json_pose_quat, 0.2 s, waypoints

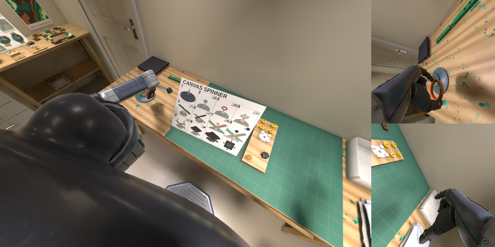R 482 -438 274, 8 -41 -91, 98 18 0, 72, tips 15 -12 123, 15 105 124, 6 44 75, -10 40 66, -21 39 60. L 440 545 127, -21 38 -90, -88 -48 0, 34, tips 15 -13 124, 15 -81 125, 6 -45 63, -10 -42 56, -22 -42 51. Base. Head 34 57. Camera 90 39 677, 45 30 -84, 56 -83 0
{"right": {"position": [0.482, -0.438, 0.274], "rotation": [0.166, 0.627, 0.749, -0.137], "gripper": 0.072, "thumb": [0.015, -0.012, 0.123], "index": [0.015, 0.105, 0.124], "middle": [0.006, 0.044, 0.075], "ring": [-0.010, 0.040, 0.066], "little": [-0.021, 0.039, 0.060]}, "left": {"position": [0.440, 0.545, 0.127], "rotation": [0.111, -0.839, 0.498, 0.191], "gripper": 0.034, "thumb": [0.015, -0.013, 0.124], "index": [0.015, -0.081, 0.125], "middle": [0.006, -0.045, 0.063], "ring": [-0.010, -0.042, 0.056], "little": [-0.022, -0.042, 0.051]}, "base": [0.000, 0.000, 0.000], "head": [0.596, 1.001]}

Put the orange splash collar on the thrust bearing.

{"right": {"position": [0.482, -0.438, 0.273], "rotation": [0.165, 0.627, 0.749, -0.136], "index": [0.015, 0.106, 0.124], "little": [-0.021, 0.038, 0.061]}, "left": {"position": [0.458, 0.594, 0.130], "rotation": [0.105, -0.864, 0.452, 0.195], "gripper": 0.019, "thumb": [0.016, -0.029, 0.122], "index": [0.016, -0.066, 0.123], "middle": [0.006, -0.045, 0.062], "ring": [-0.010, -0.043, 0.056], "little": [-0.021, -0.041, 0.051]}}
